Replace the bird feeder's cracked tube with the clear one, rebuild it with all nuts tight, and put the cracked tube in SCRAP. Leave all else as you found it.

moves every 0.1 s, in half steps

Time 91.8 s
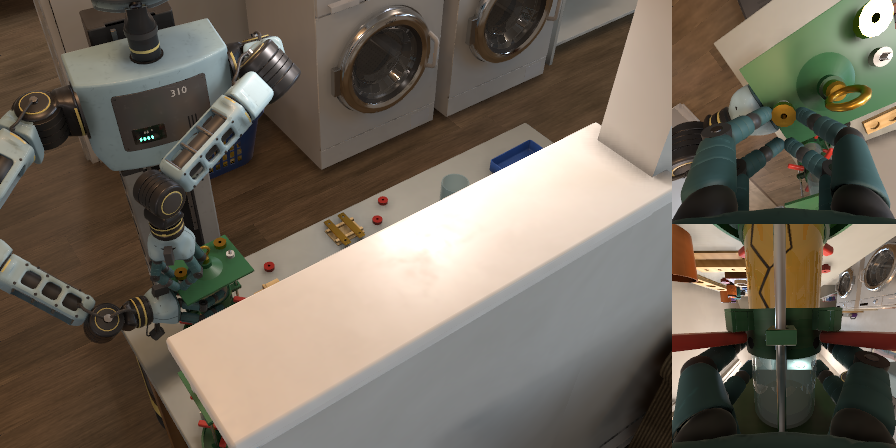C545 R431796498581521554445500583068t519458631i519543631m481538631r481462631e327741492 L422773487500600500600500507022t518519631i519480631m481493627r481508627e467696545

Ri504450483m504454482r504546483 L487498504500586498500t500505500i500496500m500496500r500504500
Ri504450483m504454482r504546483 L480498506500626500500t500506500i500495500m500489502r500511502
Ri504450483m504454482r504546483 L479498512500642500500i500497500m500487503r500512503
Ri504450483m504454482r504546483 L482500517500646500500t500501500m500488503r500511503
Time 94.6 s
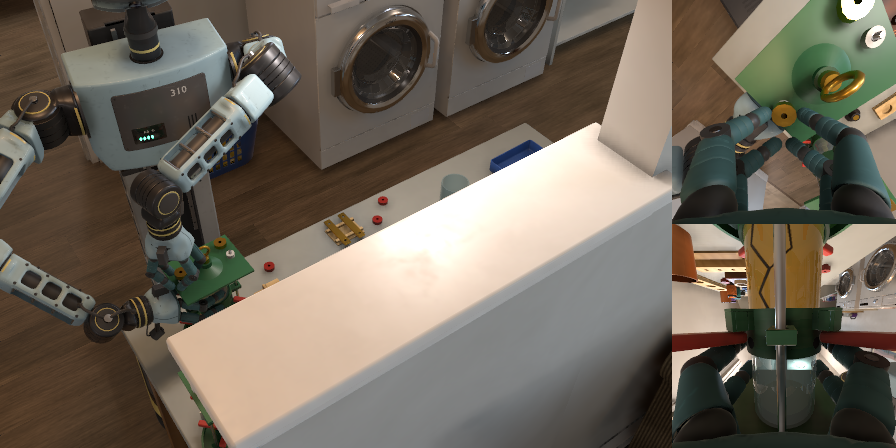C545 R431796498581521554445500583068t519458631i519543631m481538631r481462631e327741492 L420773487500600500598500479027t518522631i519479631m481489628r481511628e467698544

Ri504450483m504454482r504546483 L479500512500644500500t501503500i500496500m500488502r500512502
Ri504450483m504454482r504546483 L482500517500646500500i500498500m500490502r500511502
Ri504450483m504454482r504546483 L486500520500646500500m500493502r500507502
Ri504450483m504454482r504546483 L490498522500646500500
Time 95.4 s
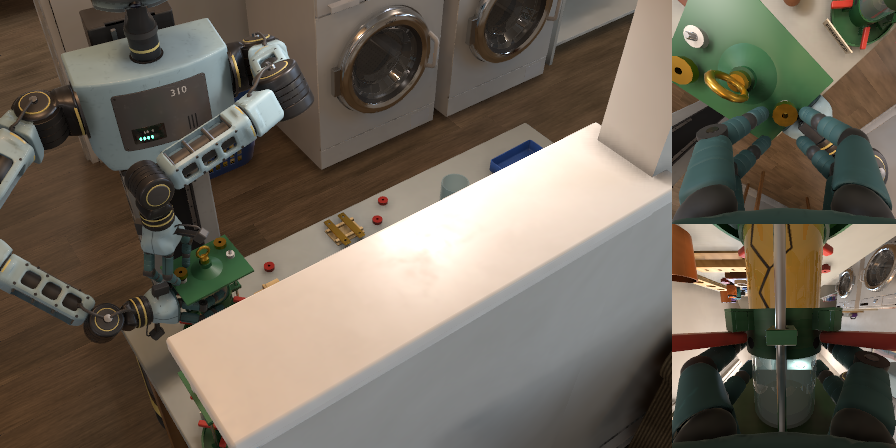C545 R431796498581521554445500583068t519458631i519543631m481538631r481462631e327741492 L417773493500600500466500406028t519522631i519478631m481479631r481521631e473705542

Ri504450483m504454482r504546483 L504500513500556500500t500495500i500505500m500505500r500495500
Ri504450483m504454482r504546483 Lt500499500i500501500m500501500r500499500
Ri504450483m504454482r504546483 L500498502500498500500t500494498i500508497m500507497r500492497
Ri504450483m504454482r504546483 L499498496500454500500t500489496i500516494m500516494r500484494
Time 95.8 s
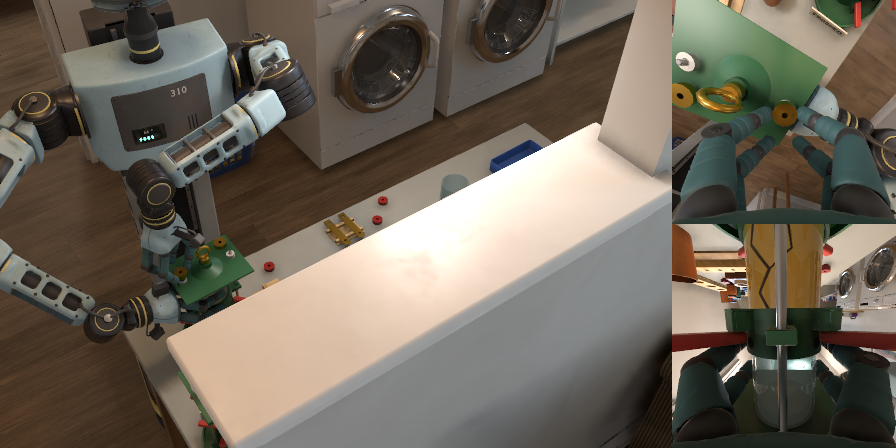C545 R431796498581521554445500583068t519458631i519543631m481538631r481462631e327741492 L417773493500600500454500411022t519520631i519481631m481484630r481515630e474705543

Ri504450483m504454482r504546483 L496498489500408500500t500484494i500523490m500522490r500478490
Ri504450483m504454482r504546483 L497498483500372500500m500517492r500484492
Ri504450483m504454482r504546483 L502498480498358500500t500484494i500524490m500512495r500488495
Ri504450483m504454482r504546483 L506496481498354500500r500489495
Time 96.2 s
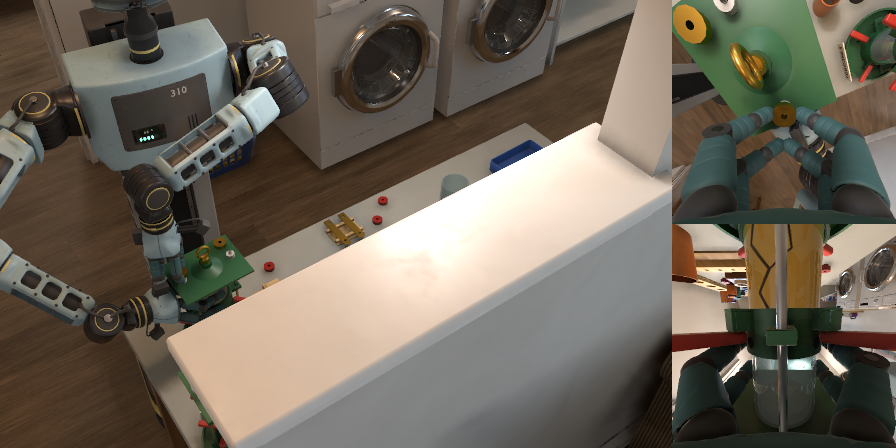C545 R431796498581521554445500583068t519458631i519543631m481538631r481462631e327741492 L417773490500600500523500403020t519518630i519482630m481494627r481506627e471703543

Ri504450483m504454482r504546483 L512496482498354500500
Ri504450483m504454482r504546483 L515496485498352502500t500485495i500522491m500510495r500490495e481480504
Ri504450483m504454482r504546483 L519496487498352502500t500487495i500520492m500508496r500492496e484478507
Ri504450483m504454482r504546483 L522496492498352500500t500488496i500518493m500506497r500494497e486476510
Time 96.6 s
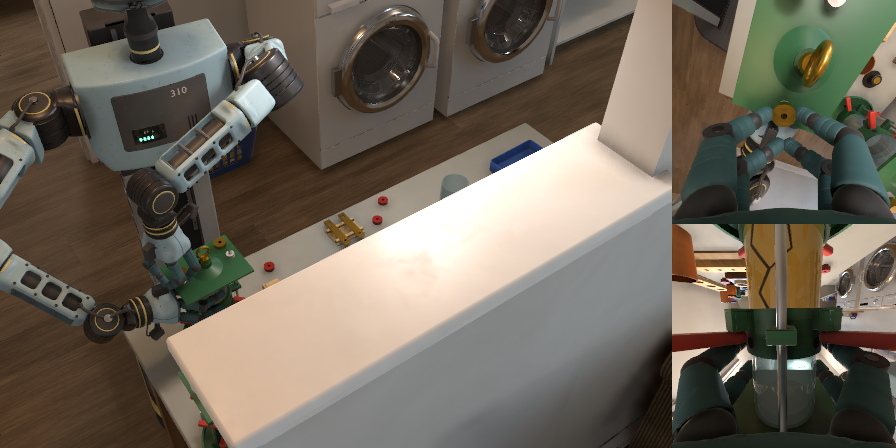C545 R431796498581521554445500583068t519458631i519543631m481538631r481462631e327741492 L419773487500600500589500455020t519518630i519482631m481494627r481506627e468700544

Ri504450483m504454482r504546483 L523496496500358500500t500490497i500516494m500504498r500496498e488478510
Ri504450483m504454482r504546483 L518498501500396500500i500515495m500503499r500497499
Ri504450483m504454482r504546483 Lt500491497i500514495m500502499r500498499
Ri504450483m504454482r504546483 L506498503500480500500t500492498i500513496m500501500r500499500
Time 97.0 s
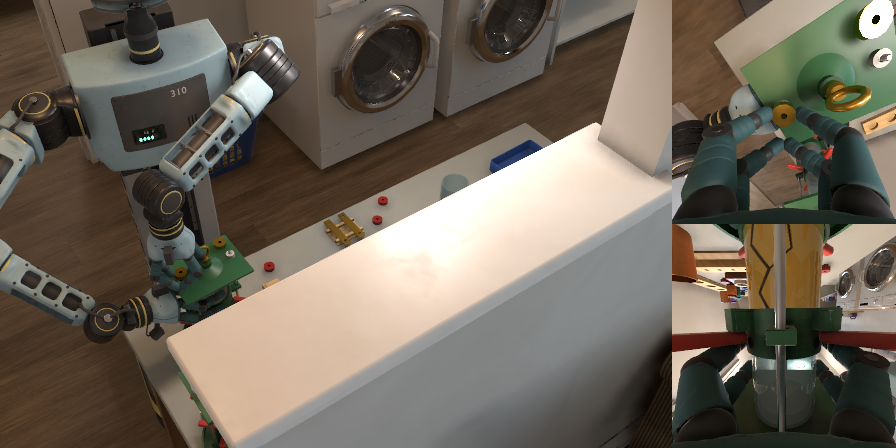C545 R431796498581521554445500583068t519458631i519543631m481538631r481462631e327741492 L422773486500600500600500510020t519518631i519482631m481494627r481507627e467696545

Ri504450483m504454482r504546483 Lt500495499i500508497m500497501r500503501
Ri504450483m504454482r504546483 Lt500497499i500505498m500494502r500506502
Ri504450483m504454482r504546483 Lm500494502
Ri504450483m504454482r504546483 Lt500498500i500503500m500498501r500502501
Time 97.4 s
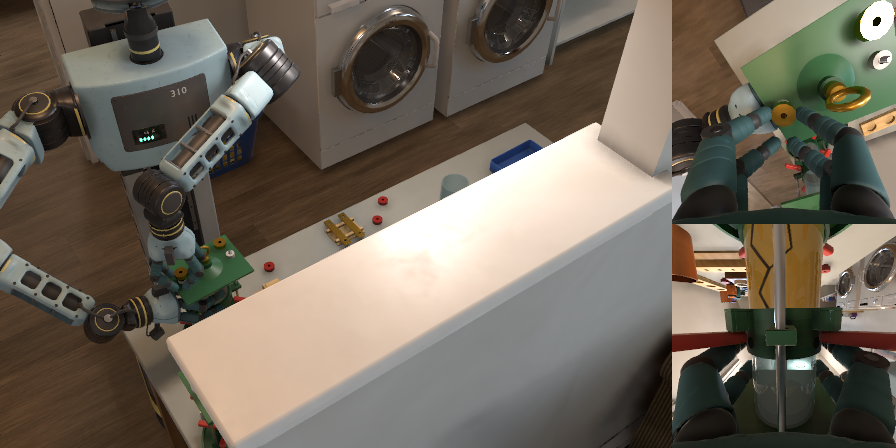C545 R431796498581521554445500583068t519458631i519543631m481538631r481462631e327741492 L422773486500600500599500511022t519519631i519481631m481489629r481511629e467696545

Ri504450483m504454482r504546483 L500500502500502500500t500499500i500501500m500503499r500497499
Ri504450483m504454482r504546483 L495500503500524500500t500502500i500499500m500502499r500498499
Ri504450483m504454482r504546483 L489500504500568500500t500504500i500497500m500499499r500501499
Ri504450483m504454482r504546483 L482500507500612500500t500506500i500494500m500491501r500509501
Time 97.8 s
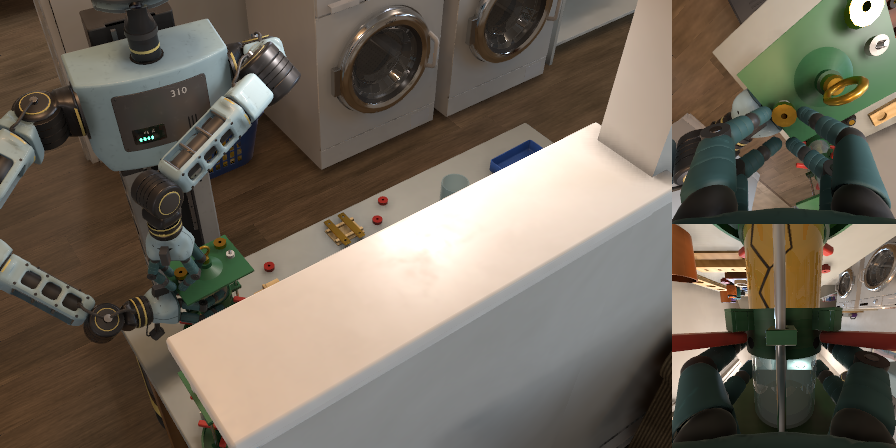C545 R431796498581521554445500583068t519458631i519543631m481538631r481462631e327741492 L421773486500600500599500489027t519522631i519479631m481490628r481511628e467697545

Ri504450483m504454482r504546483 L480500510500636500500t500504500i500496500m500489502r500511502
Ri504450483m504454482r504546483 L481500515500644500500t500501500i500498500m500489502r500510502
Ri504450483m504454482r504546483 L482498519500646500500r500507502
Ri504450483m504454482r504546483 L488498522500648500500m500495501r500505501
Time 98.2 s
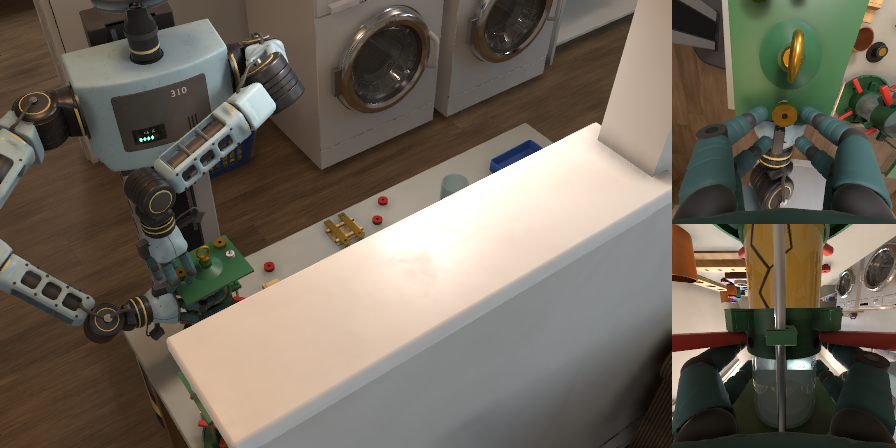C545 R431796498581521554445500583068t519458631i519543631m481538631r481462631e327741492 L417773488500600500557500418032t519524631i519476631m481478630r481521631e469701543

Ri504450483m504454482r504546483 L491498525500648500500
Ri504450483m504454482r504546483 L497500526500648500500
Ri504450483m504454482r504546483 L501500527500648500500e524514501
Ri504450483m504454482r504546483 L504500523500624500500t500495500i500506500m500504500r500496500
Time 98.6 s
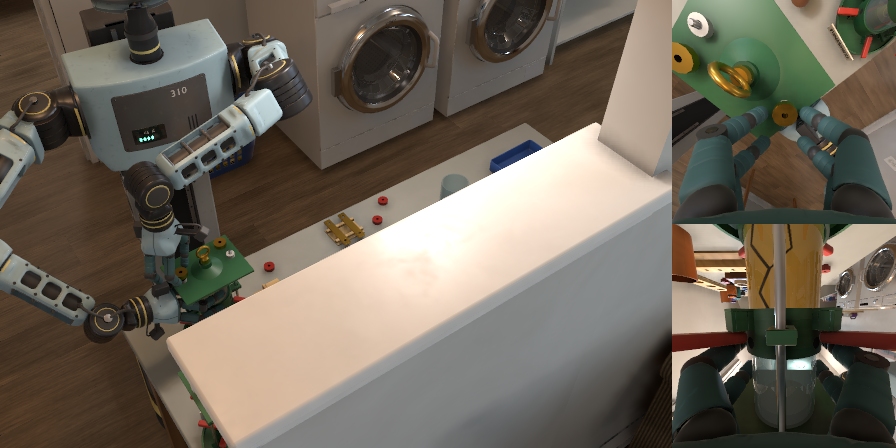C545 R431796498581521554445500583068t519458631i519543631m481538631r481462631e327741492 L417773492500600500474500403032t519524631i519476631m481477631r481523631e473704543

Ri504450483m504454482r504546483 L505498515500578500500
Ri504450483m504454482r504546483 Lt500495500i500506500m500505500r500496500
Ri504450483m504454482r504546483 Lt500499499i500501499m500502500
Ri504450483m504454482r505546483 L498498500500478500500t500495499i500506498m500505499r500495499
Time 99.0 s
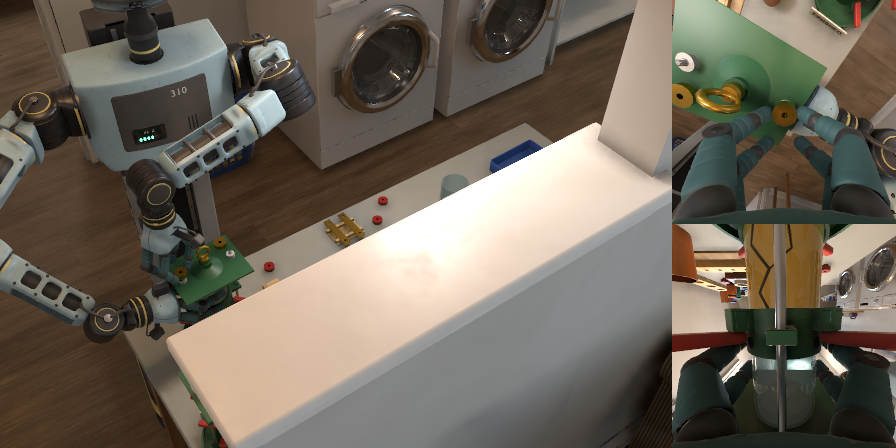C545 R431796498581521554445500583068t519458631i519543631m481538631r481462631e327741492 L417773493500600500452500412024t519520631i519480631m481481631r481519631e474705543

Ri504450483m504454482r505546483 L497498493500432500500t500490497i500514495m500512496r500488496
Ri504450483m504454482r505546483 L497498485500388500500t500485494i500521491m500519492r500481492
Ri505450483m504454482r505546483 L499498482498364500500i500522491m500517492r500483492
Ri505450483m504454482r505546483 L504498480498356500500t500486494
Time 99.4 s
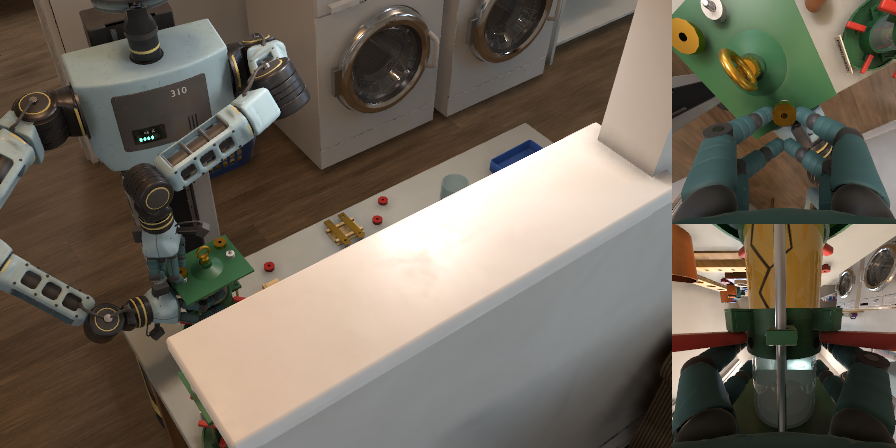C545 R431796498581521554445500583068t519458631i519543631m481538631r481462631e327741492 L416773490500600500513500401019t519518630i519483631m481494626r481506626e471704542

Ri505450483m504454482r505546483 L510498481498354500500t500488495i500520491m500506497r500494497
Ri505450483m504454482r505546483 L513496484498352502500r500495498
Ri505450483m504454482r505546483 L519496487500352500500e482478507
Ri505450483m504454482r505546483 L520496490500352500500t500487495i500521491m500507497r500493497
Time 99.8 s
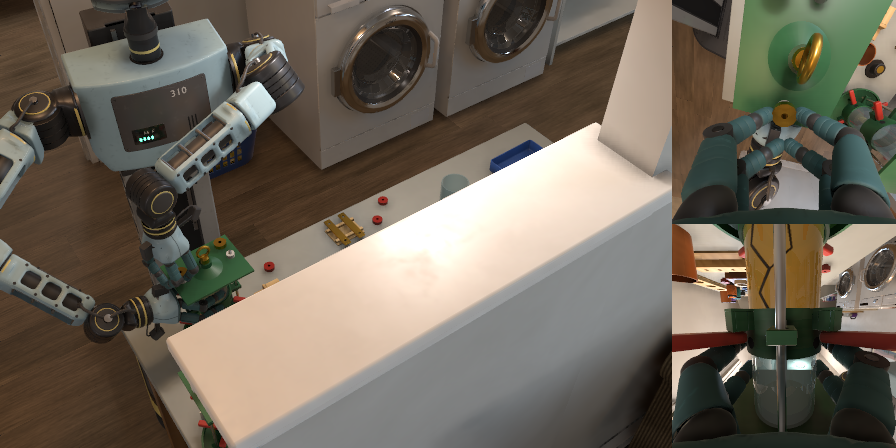C545 R431796498581521554445500583068t519458631i519543631m481538631r481462631e327741492 L419773487500600500584500446019t519518630i519483630m481494626r481506626e469701543

Ri505450483m504454482r505546483 L523496494500354500500
Ri505450483m504454482r505546483 L521498498498376500500t500492497i500512495m500504498r500496498
Ri505450483m504454482r505546483 L514498503498422500500t500499500i500501500m500501500r500499500
Ri505450483m504454482r505546483 L504498503500484500500t500502500i500498500m500498500r500502500
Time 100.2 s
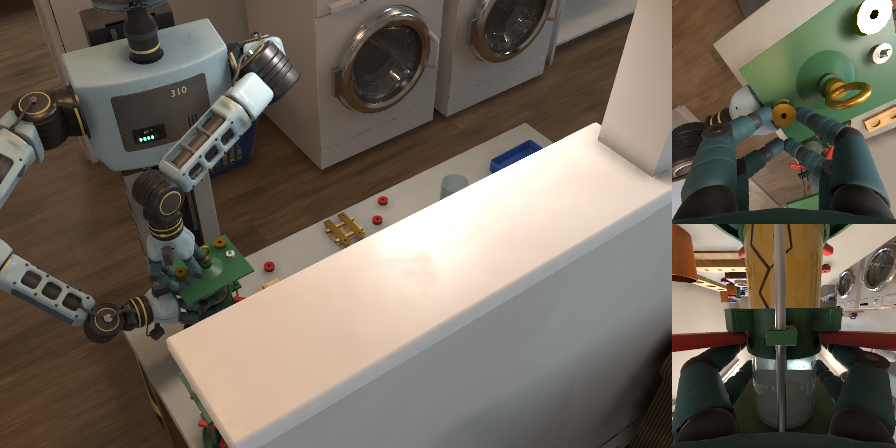C545 R431796498581521554445500583068t519458631i519543631m481538631r481462631e327741492 L422773486500600500600500507021t519518630i519481631m481493627r481507626e467697545

Ri505450483m504454482r505546483 L493498505500550500500t500504500i500497500m500496500r500504500
Ri505450483m504454482r505546483 L485498505500598500500t500504500i500496500m500496500r500505500
Ri505450483m504454482r505546483 L482500509500622500500t500503500
Ri505450483m504454482r505546483 L484500509500610500500t500497501i500504501m500492505r500507505
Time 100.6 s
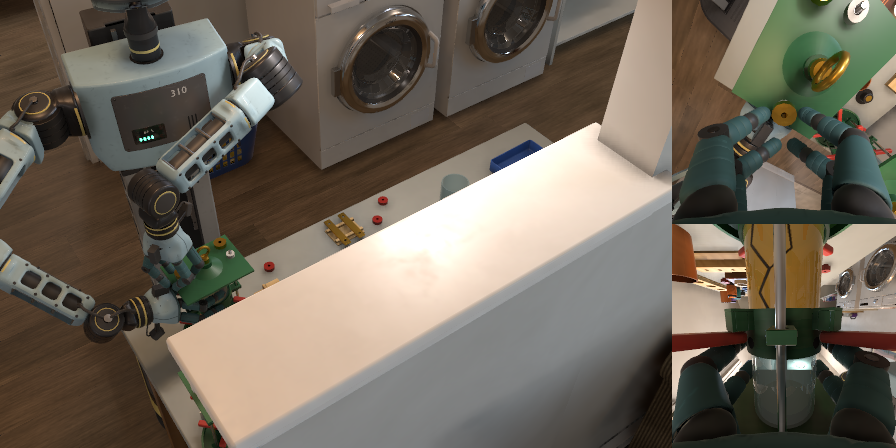C545 R431796498581522554445500583068t519458631i519543631m481538631r481462631e327741492 L419773487500600500590500456028t519523630i519478631m481490627r481511627e468699544

Ri505450483m505454482r505546483 L490500508500570500500t500497501i500504501
Ri505450483m505454482r505546483 Lt500496501i500505500
Ri505450483m505454482r505546483 Lt500498499i500504498m500501500r500499500
Ri505450483m505454482r505546483 L504498503500480500500t500493497i500512495m500511496r500490496
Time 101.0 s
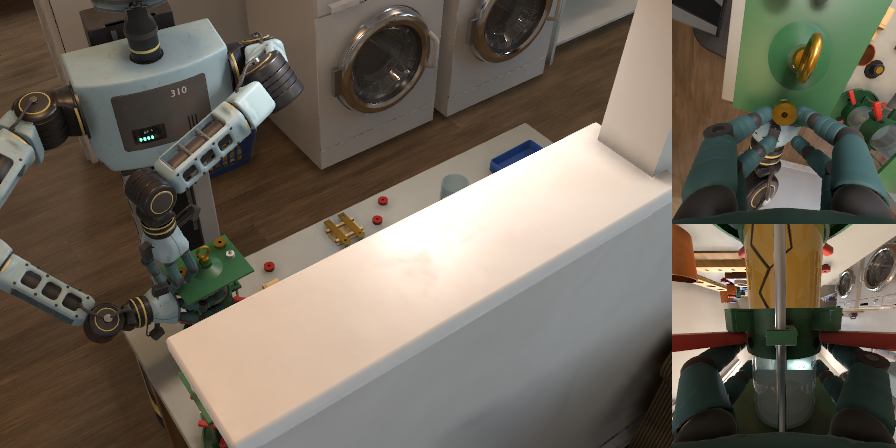C545 R431796498581522554445500583068t519458631i519543631m481538631r481462631e327741492 L418773487500600500578500438021t519519631i519482631m481485631r481515631e468701543

Ri505450483m505454482r505546483 L511498498500438500500t500488495i500520492m500519492r500482492
Ri505450483m505454482r505546483 L517498497500400500500t500486495i500521492m500519492r500482492
Ri505450483m505454482r505546483 L521498498498378500500i500521491
Ri505450483m505454482r505546483 L518498501498392500500t500489496i500519492m500508496r500492496
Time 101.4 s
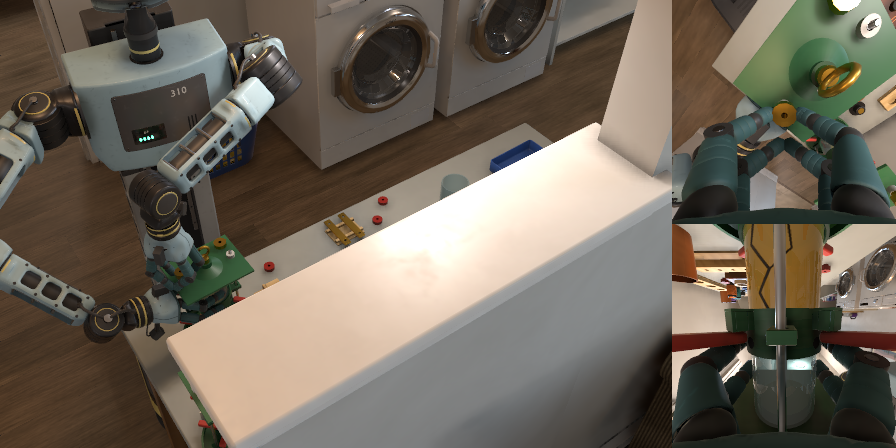C545 R431796498581521554445500583068t519458631i519543631m481538631r481462631e327741492 L421773486500600500599500489018t519518630i519483631m481495627r481506627e468699544

Ri505450483m505454482r505546483 L512498502500430500500t500491497i500516494m500505498r500494498
Ri505450483m505454482r505546483 Lt500492498i500514495m500503499r500497499
Ri505450483m505454482r505546483 L504498503t500493498i500512495m500502499r500498499
Ri505450483m505454482r505546483 Lt500494498i500511496m500501499r500499499
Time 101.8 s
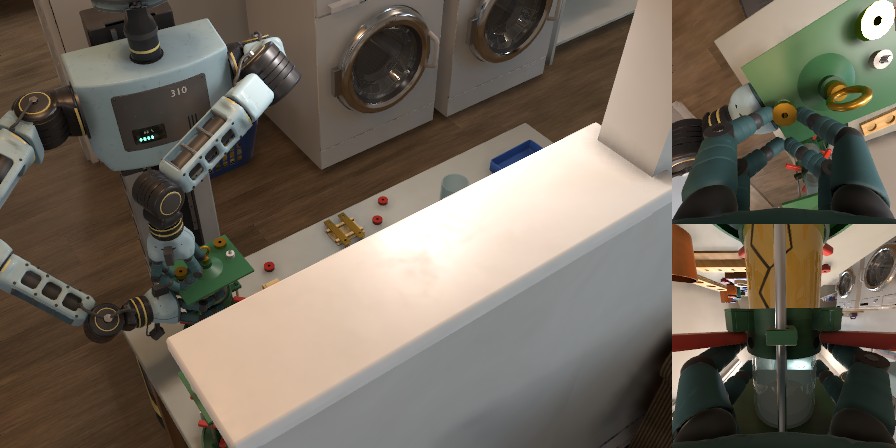C545 R431796498581521554445500583068t519458631i519543631m481538631r481462631e327741492 L422773486500600500599500510019t519518630i519483631m481494628r481507628e467697545

Ri505450483m505454482r505546483 Lt500496498i500508497m500499500r500501500
Ri505450483m505454482r505546483 Lt500497499i500507498m500497501r500502501
Ri505450483m505454482r505546483 L501492504t500495498i500509497m500499500r500500501
Ri505450483m505454482r505546483 L501486504t500492498i500514495m500505498r500495498
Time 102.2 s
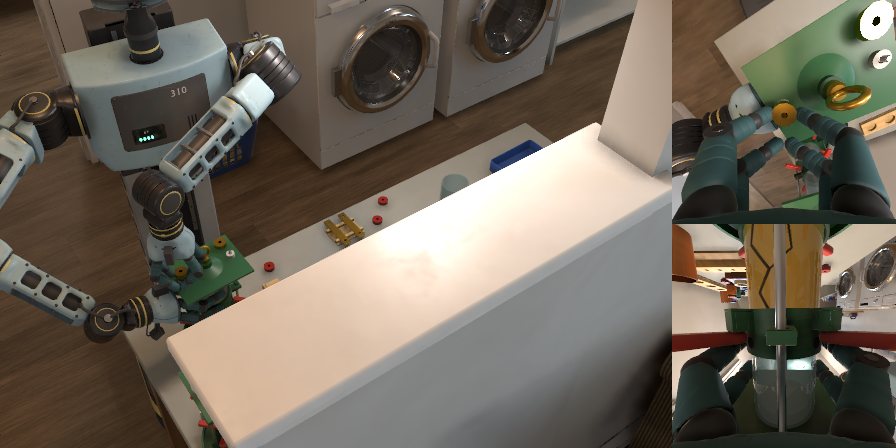C545 R431796498581521554445500583068t519458631i519543631m481538631r481462631e327741492 L422773486500600500599500510020t519518630i519482631m481492628r481508628e467697545

Ri505450483m505454482r505546483 L501484504t500490497i500517493m500509496r500492496
Ri505450483m505454482r505546483 L502488502m500507497
Ri505450483m505454482r505546483 L500492502i500516494r500494498
Ri505450483m505454482r505546483 Lt500491497i500514495m500504498r500496498
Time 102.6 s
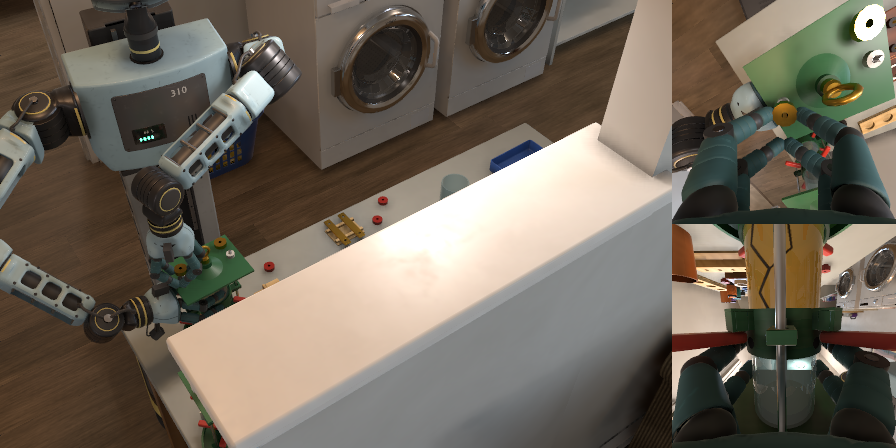C545 R431796498581522554445500583068t519458631i519543631m481538631r481462631e327741492 L422771486500600500599500510019t519518630i519483631m481494627r481507628e467697545

Ri505450483m505454482r505546483 Lt500492498i500513496m500503499r500497499
Ri505450483m505454482r505546483 L501498504i500512496
Ri505450483m505454482r505546483 Lt500493498m500502499r500498499
Ri505450483m505454482r505546483 Lt500494499i500510497m500501500r500499500
Ri505450483m505454482r505546483 L504498499t500496499i500507498m500498501r500503501
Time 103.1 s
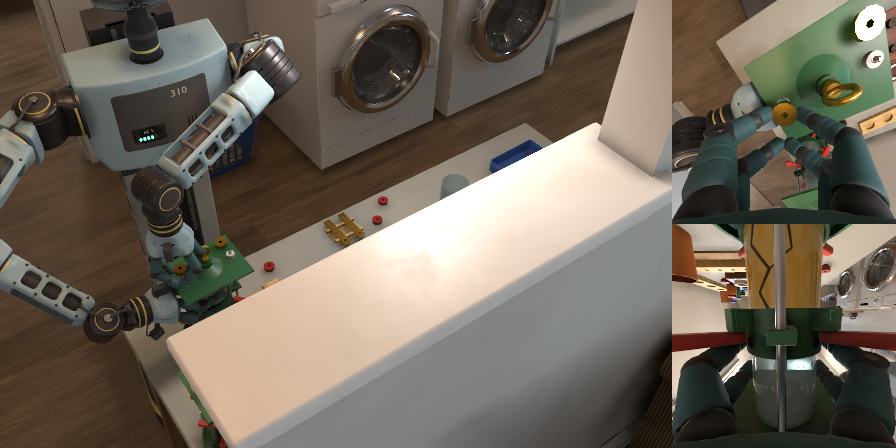C545 R431796498581522554445500583068t519458631i519543631m481538631r481462631e327741492 L422771486500600500599500510019t519518631i519483631m481494628r481507628e467696545

Ri505450483m505454482r505546483 L512498488t500497499i500506498m500496501r500504501
Ri505450483m505454482r505546483 L521500477500498500500i500505499m500496502r500504502
Ri505450483m505454482r505546483 L528502469t500498500i500504499m500496502r500504502
Ri505450483m505454482r505546483 L526508470t500497500i500505499m500499501r500501501
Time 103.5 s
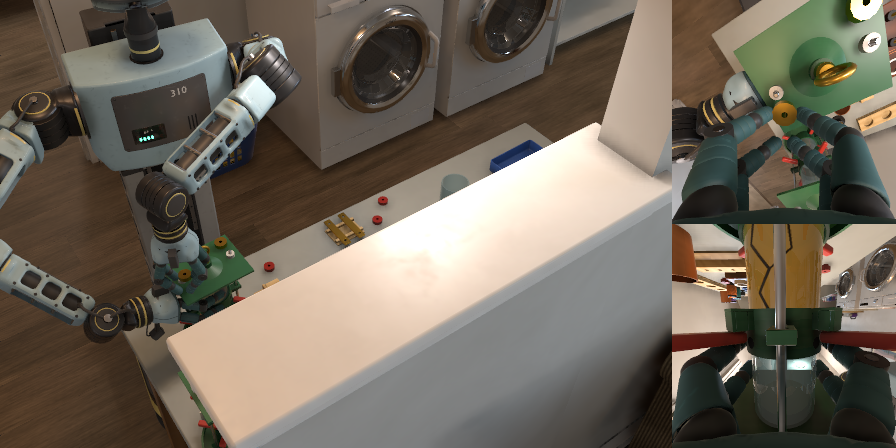C545 R431796498581522554445500583068t519458631i519543631m481538631r481462631e327741492 L425771482500600501599500511021t519519631i519482631m481490630r481512630e467698544

Ri505450483m505454482r505546483 L518520481t500496499i500506498
Ri505450483m505454482r505546483 L508528491t500497499i500505499m500499500
Ri505450483m505454482r505546483 L502526500498500500500i500504499r500501500
Ri505450483m505454482r505546483 L502516502t500498499i500503499m500498500r500502500
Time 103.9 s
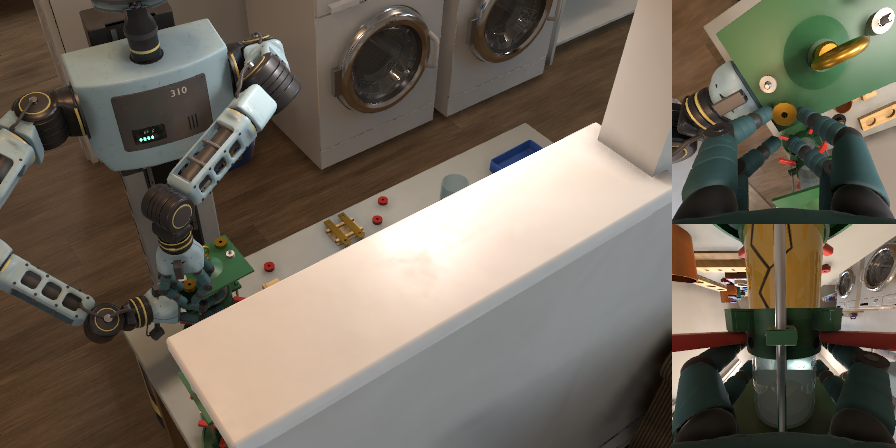C545 R431796498581522554445500583068t519458631i519543631m481538631r481462631e327741492 L426775480500600500599500511021t519519631i519482632m481489630r481512630e467702542

Ri505450483m505454482r505546483
Ri505450483m505454482r505546483 Lt500499500i500503499m500498501
Ri505450483m505454482r505546483 Lt500498499i500505498m500500501
Ri505450483m505454482r505546483 Lt500495498i500509497m500505498r500495498
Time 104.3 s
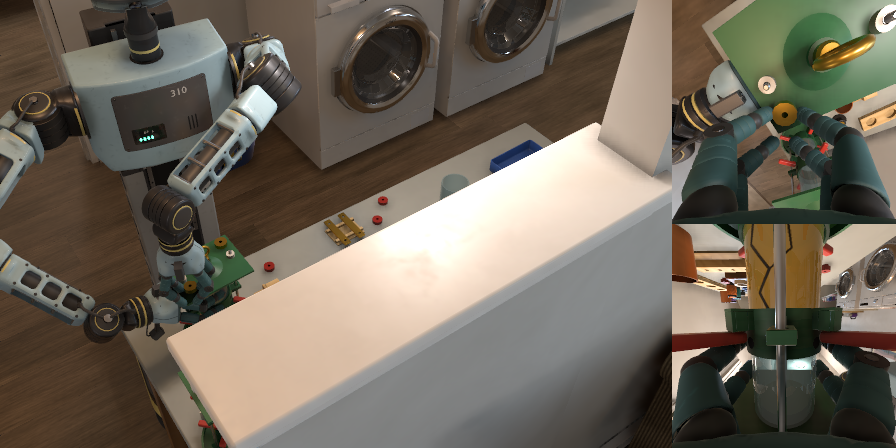C545 R431796498581522554445500583068t519458631i519543631m481538631r481462631e327741492 L426776480500600500599500511021t519519631i519482631m481487631r481513630e467702542

Ri505450483m505454482r505546483 Lm500505498
Rt499532494i505453486m505457485r505543485 Lt500496499i500507498r500497499
Rt499526496i505461491m505465490r505535490 Lt500499500i500502500m500499501r500501501
Rt499522497i505466493m505470492r505530493 Lt500502500i500499500m500495502r500505501
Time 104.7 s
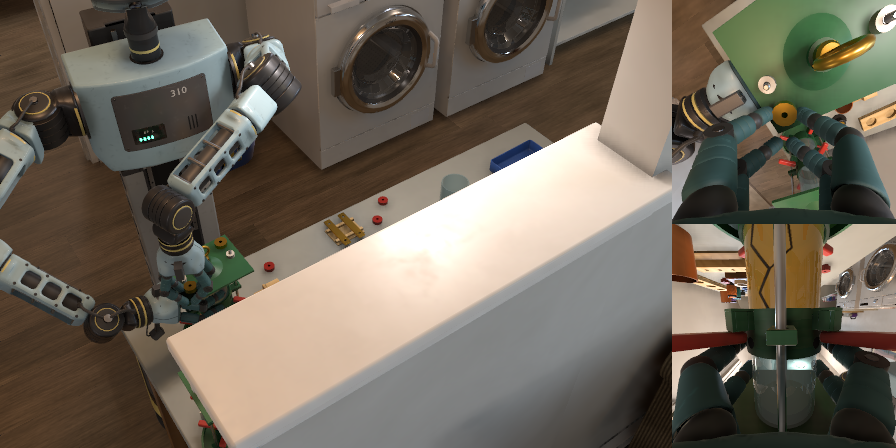C545 R431796498581521554445500583069t518458631i519543631m481539631r481462631e327741492 L426776480500600500599500511021t519519631i519482631m481491629r481510629e467702542

Rt499520498i506470495m506473494r506526495 L501494504500498500500t500504500i500497500m500493502r500507501
Rt499518499i506473496m506476495r506523496 L501488504t500501500i500500499m500497501r500503501
Rt499516499i506474497m506478496r506521496 L501462504t500501500i500498499m500497500r500503500
Ri505476497m505479496r505520497 L503432505t500512500i500488500m500483500r500515501
